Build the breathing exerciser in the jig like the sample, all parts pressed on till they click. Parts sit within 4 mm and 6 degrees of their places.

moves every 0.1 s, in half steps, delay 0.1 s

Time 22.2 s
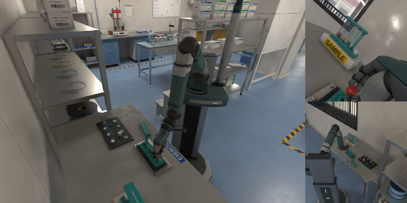C532 R508670389484594469440466428016t516530624i524563625m506561625e542546444

R498522502t501505499i499497499
R500514500t500502500i500499500m500499500
R500508500t500499500i500501500m500501500
Rt500497500i500503500m500504500
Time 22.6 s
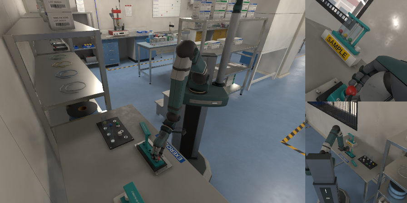C532 R507674389484594469440466428018t515529624i524563626m506561625e540548443

Rt500496500i500504500m500505500
hold
Ri500503500m500503500
R500496502m500502500
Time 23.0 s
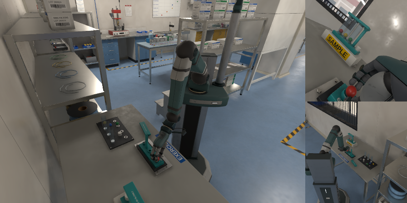C532 R507674389484594469440466428025t515526624i524567626m507566625e540548443

R503478508
R506456515
R503434526500504498500m500501500
R494418537498508498500
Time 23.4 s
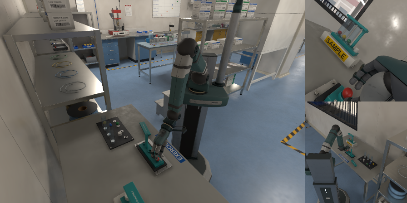C532 R508668391484594469439466428027t515526624i524568625m507568625e544541448

R481412548498514496500
R468416560498518496500t500499500
R453428570497524494500
R442442575497526494500
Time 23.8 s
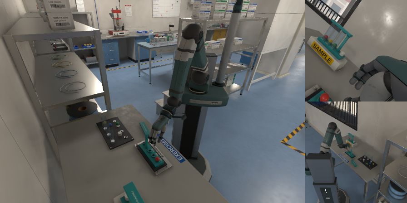C532 R503650402483593469431466436028t515525624i524568625m507568625e551528465

R432456580495530494500
R427470583495532494500
R423482585497532494500
R421492585497532494500
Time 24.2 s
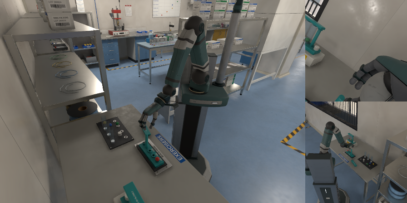C532 R490642418481593469417468454029t515525624i524568625m507568625e552524476

R419502585497532494500
R417510584497532492500
R415516584495532492500
R412520582495532494500
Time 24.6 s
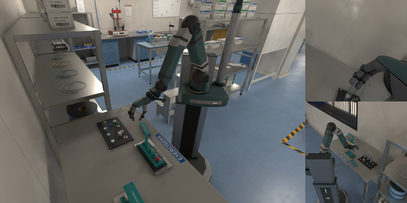C532 R474642434479594471407472475029t515525624i524568625m507568625e546525480

R412526580495530494500
R414530578497528492500
R414534576497526492500
R412538574497524492500
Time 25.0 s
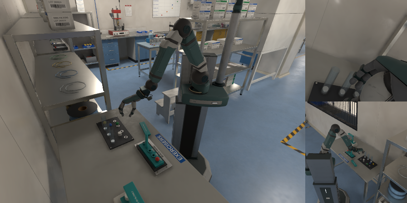C532 R456647450479594473403477495029t515525624i524568625m507568625e535530483

R411542570495524492500
R413546566495522492500
R412548562497520492500
R412552558497518494500
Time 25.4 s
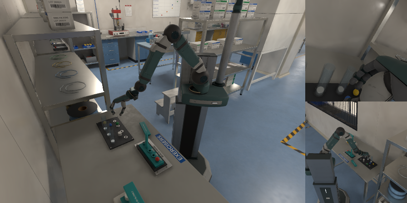C532 R438656463480594473402483512029t515525624i524568625m507568625e522539487

R415558552497516494500
R420562543498512496500
R439560527498508498500
R461550512
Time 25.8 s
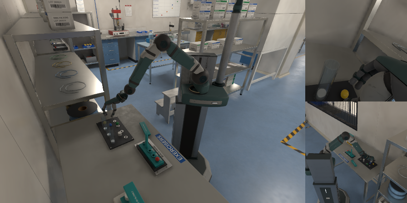C532 R421668472482594473403488523029t515525624i524568625m507568625e510553489

R482530504498502500500
hold
hold
R500500500
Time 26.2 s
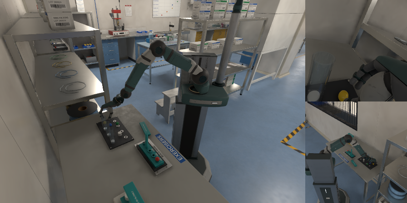C532 R418673473481594472404488524029t515525624i524568625m507568625e507556489

hold
hold
hold
R500500498
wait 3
R498516496
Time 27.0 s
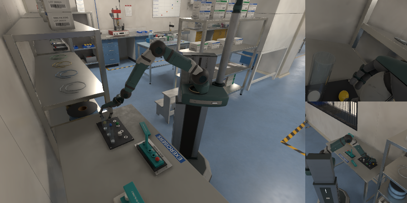C532 R418673473481594472404488524029t515525624i524568625m507568625e507557489

R495532490500498500500
R493538489
R495532490500498500500t500505500i500495500m500496500
R497518494
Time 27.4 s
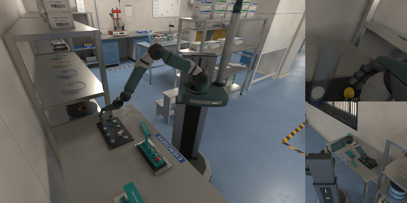C532 R416680471482594472403488523027t515526624i524568626m507568625e504562488

R500508498t500505500i500494500m500496500
Rt500504500i500494500m500496500
Rt500504500i500494500m500496500
Rt500499500i500500499m500496500
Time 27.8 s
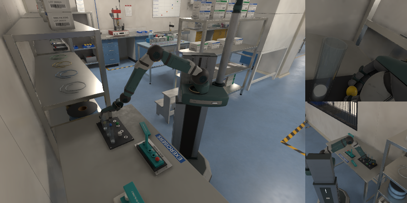C532 R416681471482594472403488523018t515529625i525562626m507563625e504563488

R500502500t500503499i499497499m500500499
R500498500t500508498i499495499m500499499
R504480500502498500500t500512497i499493499m500497499
R512456499502498502500t501511497i499494498m499496499
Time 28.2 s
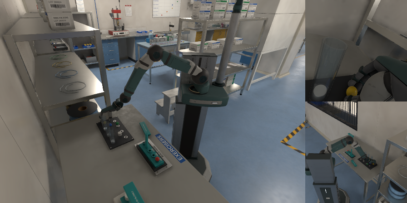C532 R416679471482594472403488522016t515530624i524561626m507563625e504562488

R536438496502496504500t502511497i498493497m499495498
R561432489503494506500
R578432479503490506500i499493498
R585438470505488506500
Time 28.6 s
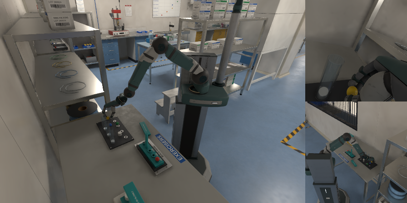C532 R427666469479594473403484518016t515531624i524561625m506562625e514548488

R588444460505486508500
R587446450505482508500
R584448442505480508500
R584452438503480508500
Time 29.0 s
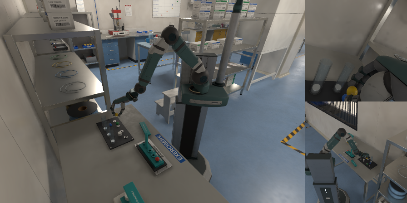C532 R445654460477594474403478505016t515531624i525561626m506562625e527535485

R581456433503478508500
R581458429505474506500
R578462423507472505500
R578464419505472506500
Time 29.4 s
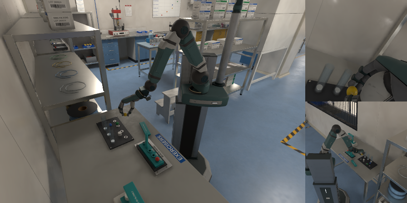C532 R462646446477594473405473488016t515531624i525561626m506562625e540527482

R575468415505470506500
R575472413505470506500
R573480411505468506500
R572486408504468504500
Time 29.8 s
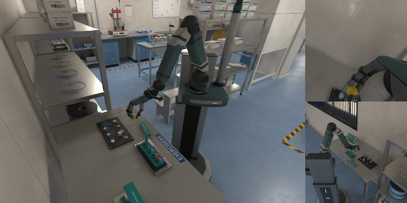C532 R477640430478593472411469467016t515531624i525561626m506562625e550523480

R570494406504468504500
R570502404504468504500
R568518404504468504500
R564536408504470504500
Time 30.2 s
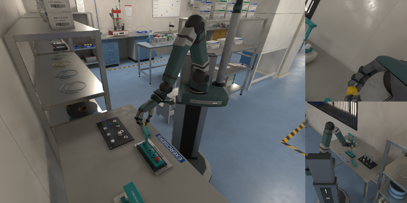C532 R491640412482594471422468447016t515531624i525561626m506562625e553524474

R556558419506474501500
R547578434506478501500
R537592452504482502500
R525596469502488502500
